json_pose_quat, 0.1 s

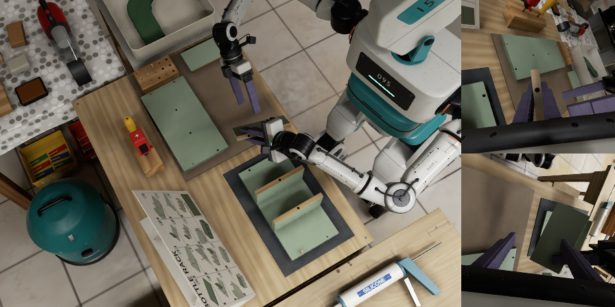R 421 -288 174, 16 58 -80, 7 80 59, 99. L 496 -216 169, 16 -76 -63, -33 -64 69, 16. Base. Camera 937 314 1628, -22 -32 -92, -75 66 -5
{"right": {"position": [0.421, -0.288, 0.174], "rotation": [0.065, 0.057, 0.947, 0.310], "gripper": 0.099}, "left": {"position": [0.496, -0.216, 0.169], "rotation": [0.407, 0.894, -0.119, 0.143], "gripper": 0.016}, "base": [0.000, 0.000, 0.000]}

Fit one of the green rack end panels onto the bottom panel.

{"right": {"position": [0.431, -0.344, 0.159], "rotation": [0.026, -0.131, 0.965, 0.224], "gripper": 0.080}, "left": {"position": [0.506, -0.178, 0.190], "rotation": [0.369, 0.909, -0.118, 0.155], "gripper": 0.000}}
